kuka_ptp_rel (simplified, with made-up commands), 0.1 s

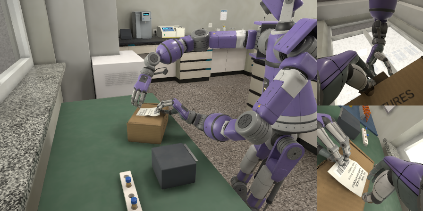R joints 99 16 -114 51 134 -40 -65, 617 -27 1029, 22 -3 -97, 23 97 2, 36, tips 15 21 124, 21 73 125, 4 72 125, -13 73 121. L joints 45 23 -83 85 -81 -70 120, 524 8 1014, 96 -13 -26, -26 4 -97, 0, tips 16 -41 124, 22 -51 125, 4 -51 125, -12 -47 121. Torso joints 536. Base. Camera 488 1001 1455, 4 -92 -39, -100 -4 -1

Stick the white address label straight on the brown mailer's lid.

R: PTP_REL {A1 -0.78, A2 -0.61, A3 0.28, A4 -0.79, A5 -0.28, A6 0.21, A7 -0.16}
R: GRIP(36.6)
